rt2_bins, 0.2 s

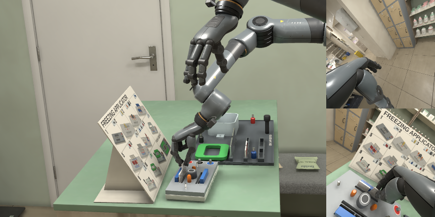R 665 -58 77, 6 8 -99, 97 -24 4, 0, tips 17 39 124, 24 56 125, 6 55 124, -14 43 56. L 601 336 463, 0 0 -100, -71 -70 0, 96, tips 17 13 122, 29 -106 123, 6 -107 125, -18 -107 121. Camera 682 1517 748, 2 -96 -29, -100 0 -7

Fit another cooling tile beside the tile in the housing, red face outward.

0 128 130 126 116 131 128 255 128 128 128 128 128 128 128 128 128 128 128 128 128 128 128 128 128 128 0 128 128 128 128 128 128 128 128 128 128 128 128
